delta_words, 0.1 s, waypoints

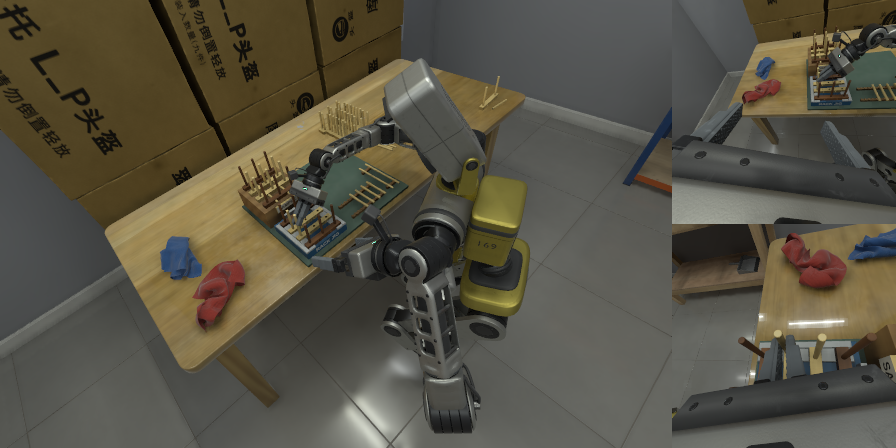R -231 788 740, -46 64 -61, -80 0 60, 7. L -68 565 433, -70 50 52, 71 36 61, 110. Base. Camera 912, -10 74 67, 99 13 0

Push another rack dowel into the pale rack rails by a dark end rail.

R right 4 down 2 near 1 tipaway 0 close 7 L right 0 B501500500
